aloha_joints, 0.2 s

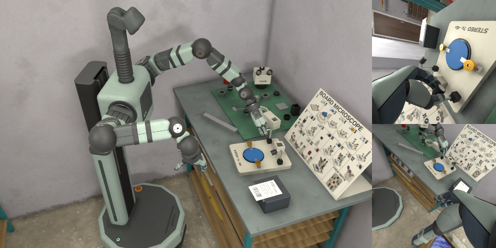R joints 162 57 27 106 63 -49 -75, 378 -307 253, -48 5 -88, 71 60 -35, 81, tips 13 -10 103, 18 89 104, 3 90 105, -11 90 102. L joints 121 0 -1 80 -26 -3 -66, 647 119 102, 40 17 -90, -38 93 1, 16, tips 11 -24 104, 19 -53 105, 5 -54 105, -8 -37 47. Torso joints 704. Base. Camera 589 -1182 1209, -18 75 -64, 98 21 -4
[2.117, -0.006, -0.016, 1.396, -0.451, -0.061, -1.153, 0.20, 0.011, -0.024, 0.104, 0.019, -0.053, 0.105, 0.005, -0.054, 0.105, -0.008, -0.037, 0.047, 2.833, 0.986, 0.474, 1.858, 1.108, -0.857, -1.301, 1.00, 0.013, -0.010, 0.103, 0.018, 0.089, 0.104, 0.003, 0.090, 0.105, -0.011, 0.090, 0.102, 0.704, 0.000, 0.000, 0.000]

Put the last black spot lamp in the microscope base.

[2.115, -0.005, -0.016, 1.393, -0.451, -0.063, -1.153, 0.03, 0.012, -0.029, 0.103, 0.019, -0.050, 0.104, 0.005, -0.052, 0.104, -0.008, -0.037, 0.047, 2.831, 0.985, 0.475, 1.856, 1.107, -0.858, -1.301, 1.00, 0.013, -0.010, 0.103, 0.018, 0.089, 0.104, 0.003, 0.089, 0.105, -0.011, 0.090, 0.102, 0.704, 0.000, 0.000, 0.000]
